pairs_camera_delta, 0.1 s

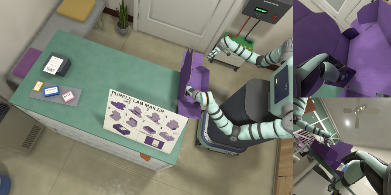R 449 -280 1465, -68 70 21, -31 -2 -95, 70, tips 13 -2 105, 18 81 106, 4 81 105. L 246 -24 1309, -25 32 91, 49 85 -17, 0, tips 13 -36 103, 18 -44 105, 4 -45 104. Base. Camera 2101, 8 -38 -92

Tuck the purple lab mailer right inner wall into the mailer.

R: position x=+1 y=+3 z=+11 rotation rx=-2.5 ry=-1.8 rz=+1.6 grip=+1 thumb thumb_x=+0 thumb_y=+0 thumb_z=+0 index index_x=+0 index_y=+0 index_z=+0 middle middle_x=+0 middle_y=+0 middle_z=+0 | L: position x=-1 y=+4 z=+9 rotation rx=-0.4 ry=+0.6 rz=-0.1 thumb thumb_x=+5 thumb_y=-30 thumb_z=-18 index index_x=-3 index_y=+23 index_z=-13 middle middle_x=+0 middle_y=+11 middle_z=-6 | base forward=+0 left=+0 turn_left=+0.0
